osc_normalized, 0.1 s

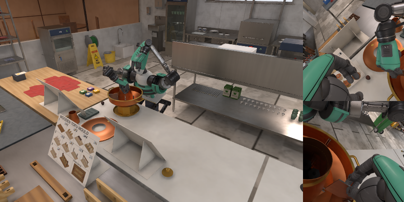R 468 104 241, -3 6 -100, -69 73 6, 0, tips 15 40 124, 24 52 126, 7 53 125, -10 42 56, -22 42 51. L 426 213 444, 0 -1 -100, -99 16 0, 24, tips 15 -27 125, 24 -66 125, 6 -66 125, -10 -40 66, -22 -39 60. Base. Camera 1507 1208 981, -69 -54 -48, -62 79 0

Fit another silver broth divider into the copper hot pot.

[0.000, 0.000, 0.000, 0.000, 0.000, 0.000, 1.00, 0.000, 0.000, 0.000, 0.000, 0.000, 0.000, 0.000, 0.000, 0.000, 0.000, 0.000, 0.000, 0.000, 0.000, 0.000, 0.000, 0.000, 0.000, 0.000, 0.000, 0.000, 0.50, 0.000, 0.000, 0.000, 0.000, 0.000, 0.000, 0.000, 0.000, 0.000, 0.000, 0.000, 0.000, 0.000, 0.000, 0.000, 0.000, 0.000, 0.000]
